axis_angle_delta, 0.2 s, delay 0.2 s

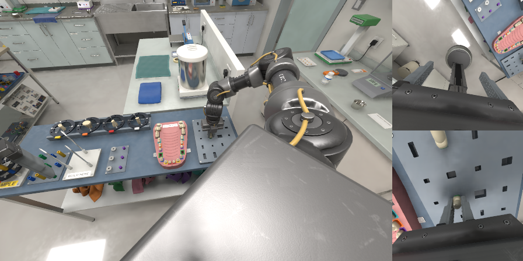R 387 -478 37, 0 0 -100, -62 -79 0, 17. L 371 112 463, 0 0 -100, 0 -100 0, 110. Base. Head -47 52. Camera 102 -55 716, 43 -45 -78, -73 -69 0

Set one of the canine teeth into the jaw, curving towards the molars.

right position: 0.2 0.4 3.7; gripper: 0.0
left position: 0.0 0.0 0.0
base: 0.0 0.0 0.0
